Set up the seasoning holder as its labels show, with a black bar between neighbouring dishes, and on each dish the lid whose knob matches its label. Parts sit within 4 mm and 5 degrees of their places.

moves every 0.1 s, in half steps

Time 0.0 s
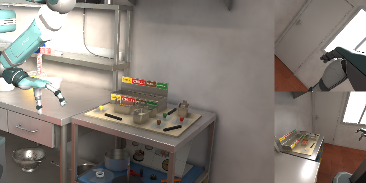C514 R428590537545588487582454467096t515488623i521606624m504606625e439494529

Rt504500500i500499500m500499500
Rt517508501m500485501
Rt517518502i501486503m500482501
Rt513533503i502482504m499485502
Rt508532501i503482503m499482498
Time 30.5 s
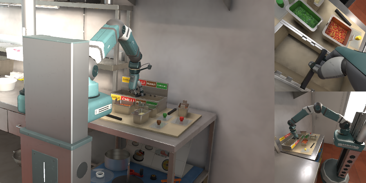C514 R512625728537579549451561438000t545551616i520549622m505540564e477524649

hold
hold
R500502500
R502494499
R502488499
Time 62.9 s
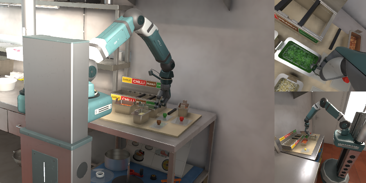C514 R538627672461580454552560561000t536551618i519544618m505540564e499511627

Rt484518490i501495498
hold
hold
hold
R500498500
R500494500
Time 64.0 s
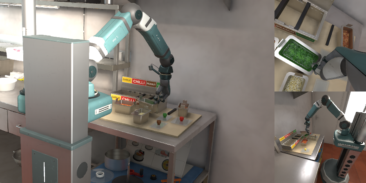C514 R534618669451579464564561547000t536555616i521546619m505540564e495504622

R462444477496566502500
R462454485496566502500
R462466493495566503500
R468480513494564501500
R479488532494562501500
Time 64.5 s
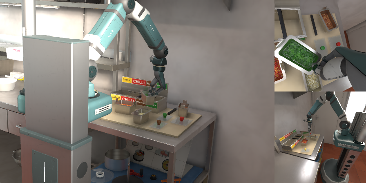C514 R524608667438578492578563505000t535555616i521546619m505540564e487494616

R491492555494560501500
R504496573495558498500
R512496587495556498500
R517494593495554498500t479505498i499495497
R516496583496546497500t479506498i499493495
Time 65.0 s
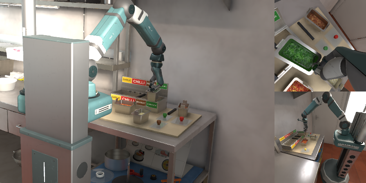C514 R525606689443579523566561457000t535555616i520546619m505540564e487501625

R512498564496536497500t480507497i499491494
R508500539499522498500t482509495i500490493
R504500520499512498500t482507496i501488492
R501500506t481508496i498486491
R501500502502502499500
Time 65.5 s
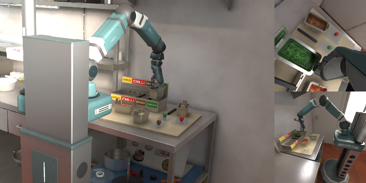C514 R526607699449580531557559443000t534554616i520545618m505540564e489507631

hold
hold
R502502499502496499500
R504506498502494499500
R502512499502496499500
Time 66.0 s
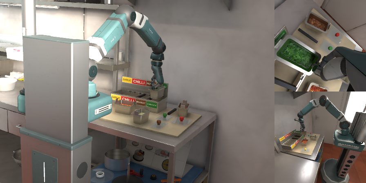C514 R527607699449580531558559444000t535553616i521544618m505540564e489508631

R502516499
R500522500
R500526500
R499528498
R501528497
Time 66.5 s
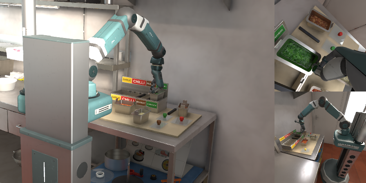C514 R527614699448580531559559445000t535553616i521544618m505540564e490510633

R501526497
R499526498
R500522500
R500514500
R502510499
